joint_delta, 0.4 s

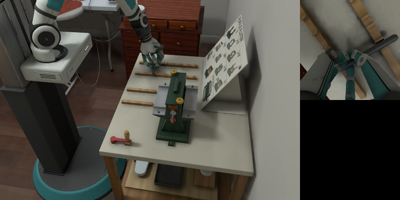R joints -34 28 124 -41 16 -106, 494 240 30, 32 0 -95, -95 1 -32, 24, tips 0 -9 146, 9 -2 150, 13 21 147, -14 21 146, -11 -3 147. Torso joints 668. Base. Camera 718 -916 835, -17 72 -67, 98 19 -5

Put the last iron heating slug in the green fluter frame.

R500481502537513462485t500503498i494506496m499495498r502496499l504504497
